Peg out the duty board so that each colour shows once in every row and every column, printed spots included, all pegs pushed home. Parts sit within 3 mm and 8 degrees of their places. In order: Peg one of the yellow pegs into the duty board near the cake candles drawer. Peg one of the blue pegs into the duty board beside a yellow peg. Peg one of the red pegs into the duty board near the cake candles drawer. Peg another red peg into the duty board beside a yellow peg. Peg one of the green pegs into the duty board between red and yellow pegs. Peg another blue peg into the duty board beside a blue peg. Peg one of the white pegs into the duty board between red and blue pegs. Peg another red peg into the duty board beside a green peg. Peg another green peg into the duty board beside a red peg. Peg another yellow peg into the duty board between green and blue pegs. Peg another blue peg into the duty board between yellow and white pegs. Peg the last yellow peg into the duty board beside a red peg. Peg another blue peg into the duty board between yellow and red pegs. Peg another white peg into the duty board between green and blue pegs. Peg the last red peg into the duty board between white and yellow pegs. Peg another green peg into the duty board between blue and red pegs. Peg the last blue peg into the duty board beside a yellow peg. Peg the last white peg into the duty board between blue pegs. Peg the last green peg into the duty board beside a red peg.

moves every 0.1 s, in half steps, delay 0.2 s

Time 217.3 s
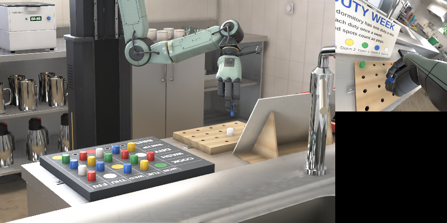C514 R550605702500600501483501401011t519542648i531573650m508572649r487551567e471569757

R413500446
R413500446
R412500444
R412502444
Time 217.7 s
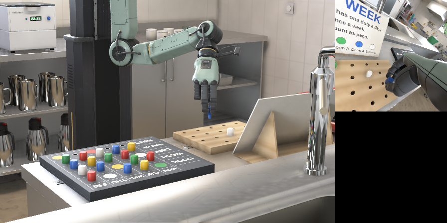C514 R530605690500600501484501401011t519542648i532573650m508572649r487552567e458569761

R413502446
R413500446
R414500444
R414502445
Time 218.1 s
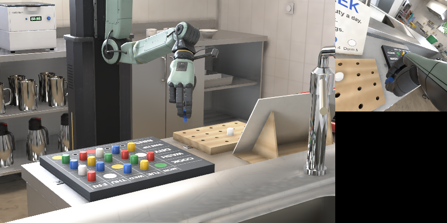C514 R511605678500600501484501401011t519542648i532573650m508572649r487552567e453569767

R415500447
R415500447
R413502446
R412504444
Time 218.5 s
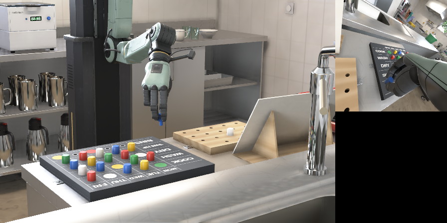C514 R492605666500600501484501401011t519542648i532573650m508572649r487552567e455569771

R414508444
R426522451
R440536462498500501500
R465536477
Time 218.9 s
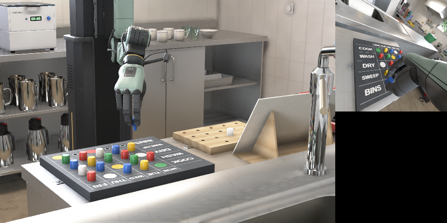C514 R473608655501600501484501401011t519542648i532573650m508572649r487552567e459569768

R487532491
R496520497
R500508500t502514496i498491497m500495498
Rt502512496
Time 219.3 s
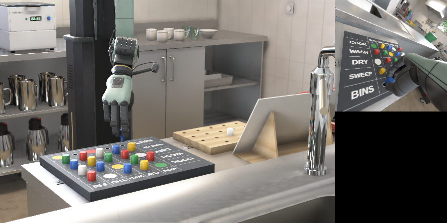C514 R468614652500600500484500401011t519542648i532573650m508572649r487552567e460569767

hold
Rt502513496
R501504502498500501500
R500508504
R500514504
